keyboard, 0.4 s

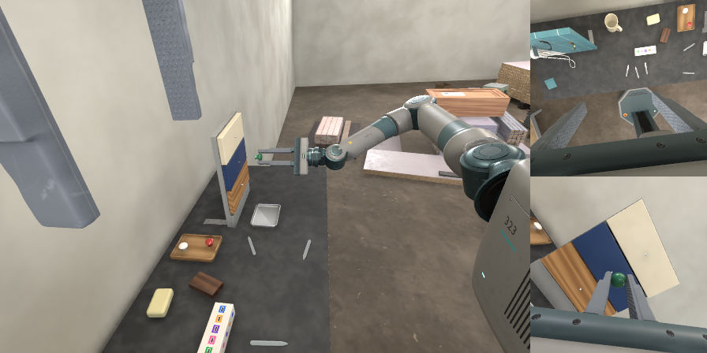R -50 458 906, -99 0 17, 10 -80 60, 29. L -86 66 171, 0 100 0, 16 0 99, 128. Base. Camera 691, -4 51 86, 100 8 0

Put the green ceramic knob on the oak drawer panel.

R> a7 f81 w1 k13 j2 x29
